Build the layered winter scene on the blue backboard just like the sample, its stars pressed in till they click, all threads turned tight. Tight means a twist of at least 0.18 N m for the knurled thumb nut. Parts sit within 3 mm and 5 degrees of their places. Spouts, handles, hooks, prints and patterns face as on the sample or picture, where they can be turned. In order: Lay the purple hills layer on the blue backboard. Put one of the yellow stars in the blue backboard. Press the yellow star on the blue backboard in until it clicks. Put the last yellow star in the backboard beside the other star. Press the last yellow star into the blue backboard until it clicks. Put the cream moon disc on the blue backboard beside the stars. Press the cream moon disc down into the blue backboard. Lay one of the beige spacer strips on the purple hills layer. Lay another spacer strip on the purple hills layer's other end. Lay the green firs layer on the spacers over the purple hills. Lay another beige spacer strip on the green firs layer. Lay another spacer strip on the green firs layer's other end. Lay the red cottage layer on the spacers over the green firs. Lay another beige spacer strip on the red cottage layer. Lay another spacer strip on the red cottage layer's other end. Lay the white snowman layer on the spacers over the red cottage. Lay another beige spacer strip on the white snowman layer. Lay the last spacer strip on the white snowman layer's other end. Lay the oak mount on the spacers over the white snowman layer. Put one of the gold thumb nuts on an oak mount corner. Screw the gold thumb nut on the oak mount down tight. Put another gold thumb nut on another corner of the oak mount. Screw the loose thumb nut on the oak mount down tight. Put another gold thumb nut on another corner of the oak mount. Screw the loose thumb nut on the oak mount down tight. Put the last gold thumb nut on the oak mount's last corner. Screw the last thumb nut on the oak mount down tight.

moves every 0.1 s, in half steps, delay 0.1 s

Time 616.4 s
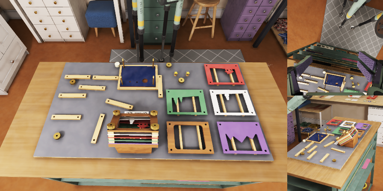C558 R473600461500600500598500521120e549575429

hold
B502498500
B507493500
B514485500
B521478500
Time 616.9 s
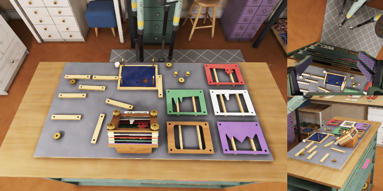C558 R472600459500600500598500521120e549575428

B527472500
B532467500
B535463500
B537460500
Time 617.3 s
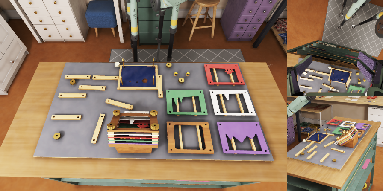C558 R462600444500600500598500521120e540575415

B539459500
B538460500
B537462500
B533465500
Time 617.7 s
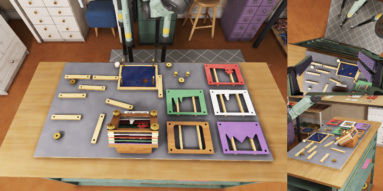C558 R449600425500600500598500521120e527575395

B529470500
B524475500
B518481500
B510489500
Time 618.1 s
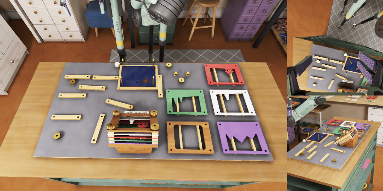C558 R439600410500600500598500521120e516575380

hold
hold
hold
hold
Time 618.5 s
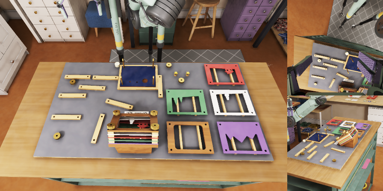C558 R438600409500600500598500521120e514575377

hold
hold
R511502491500500500460
R525506479500498500460
R548512460500492500460
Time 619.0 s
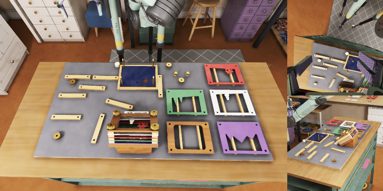C558 R438600408500600500598500521119e515575376

R565516446500484500460
R579520435500472500460
R585522429500460500460
R583520430499448498460e596526538
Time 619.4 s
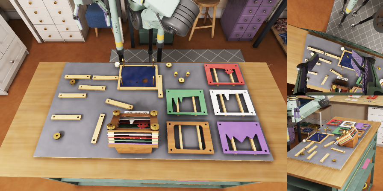C558 R451603397499600500594501533088e529584376

R585520429499440498460e602502567
R586522431499440498460e595500575
R587522428499438498467e580510565
R584522427500438500500e562518553
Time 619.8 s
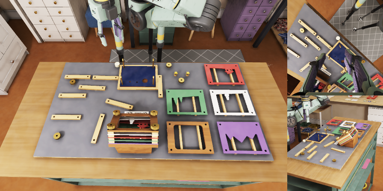C558 R469608382500600500574500568052e550587387

R584520427500438500500e553512554
R587520428499438498500e548488571
R585520429499440498500e536480567
R587520428499438498500
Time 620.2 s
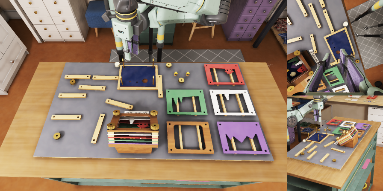C558 R487613366499600501537500593028e562589399

R585522429499438498500
R586522426499438498500
R584522427497440499500
R582522428497440499500
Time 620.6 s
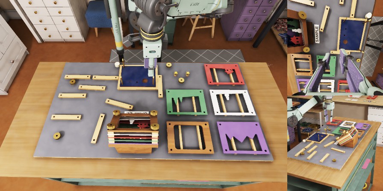C558 R506617351500600501491499600028e567588408

R586522426499438498500
R584520427499438498500
R584520427499438498500
R585522425499438498500
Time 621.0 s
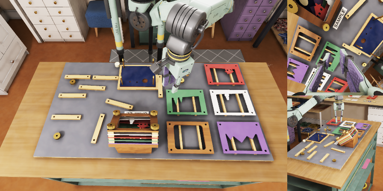C558 R523622336499600501449499586028e568589409

R585522425497438499500
R583522426496438498500
R583520426498438497500
R585522425499438498500
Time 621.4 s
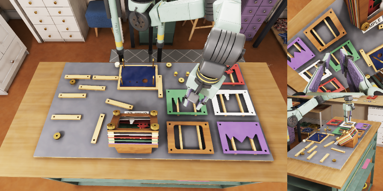C558 R542626320499600501417499555028e566590404

R583524426499442498500
R578532429499452498500
R576540430498460497500
R560552442498472497500
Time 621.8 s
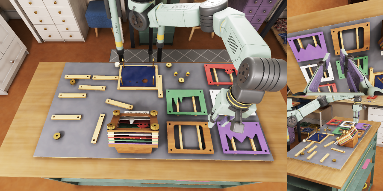C558 R560632305499600501401499517028e559594392

R540556458498484497500
R518548476
R504534488
R497516495
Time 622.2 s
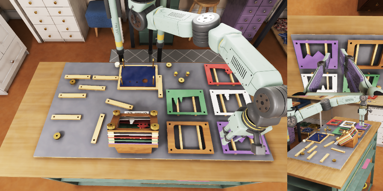C558 R570643296500600501400500502028e554601383

R496504498498500501500
hold
hold
hold
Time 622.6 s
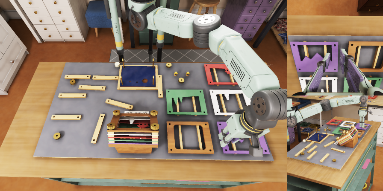C558 R569645296500600500400500502028e555602383

R500508500
R500518500
R501528502
R500530500498500501500
R500526500
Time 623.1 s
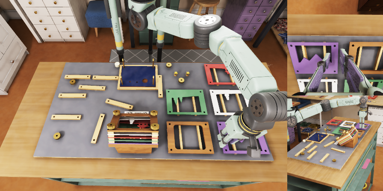C558 R569648296500600500400500502028e556603384

R498518501
hold
hold
hold
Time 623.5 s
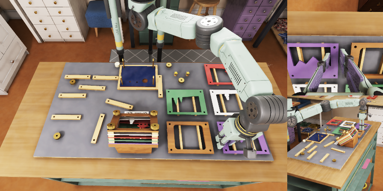C558 R569652296499600499400499502028e558605385

R500500500500500500488
hold
hold
hold
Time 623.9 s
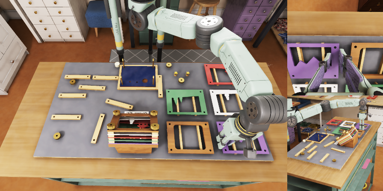C558 R569652296499600499400499502022e558605385

hold
R500500500500500500493
R500500500500500500504
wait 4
R497488502
R488474508
R467460523
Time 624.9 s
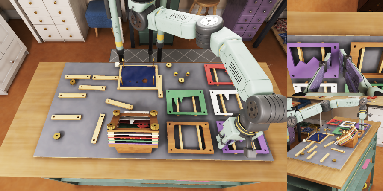C558 R569651297499600499400499502022e558605386

R445456540
R428462555
R417472563
R412478566
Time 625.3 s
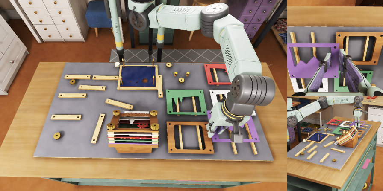C558 R557643306500600498400500502022e563598394

R410482567
R412482566
R413484565
R411484564
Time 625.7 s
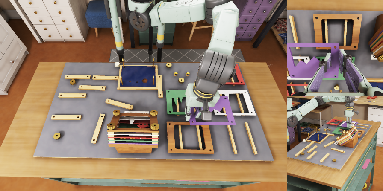C558 R538639320500600498400500502022e568593404

R411484564e509502513
R409482565e508506509
R412484566
R410482567
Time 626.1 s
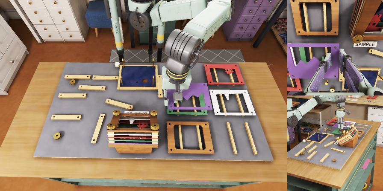C558 R519635334500600498400500502022e569591408

R411482564e496504490
R409482565e495508482
R412484563
R410484567e480480484
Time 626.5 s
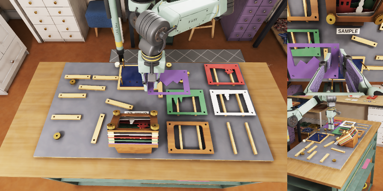C558 R501632348500600498400500502022e568589408

R408484568e480498468
R411488564e475500461
R414496562501500502500e471502454
R425510553e474512452
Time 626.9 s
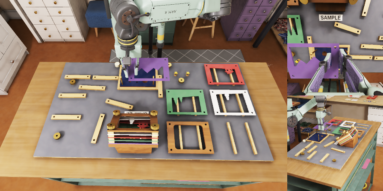C558 R482629362500600498400500502022e563587402

R443524541e478512462
R467530523
R487526509
R498516501
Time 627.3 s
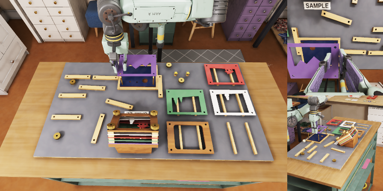C558 R472634370500600499400500502022e558588395

hold
R500500500
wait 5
R502502499
R502506499
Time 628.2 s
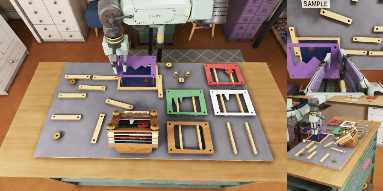C558 R472635370499600499400499502022e559589395

R502510499
R500510500
R500510500
R500512500
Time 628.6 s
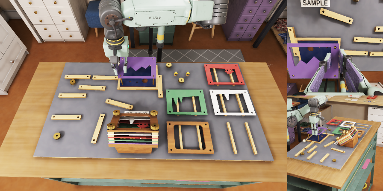C558 R472637370499600499400499502022e559590395

R500512500
R500510500
R500510500
R500512500
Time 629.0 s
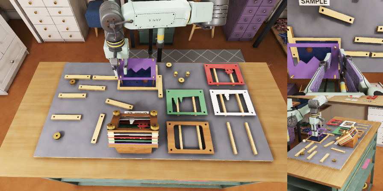C558 R472639370499600499400499502022e559590394

R500512500
R500510500
R500510500
R500512500
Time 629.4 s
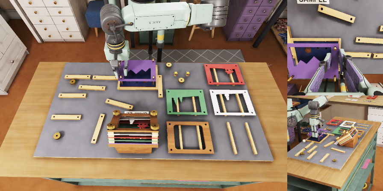C558 R472642370499600499400499502022e559591394

R500512500
R500510500
R500510500
R500510500
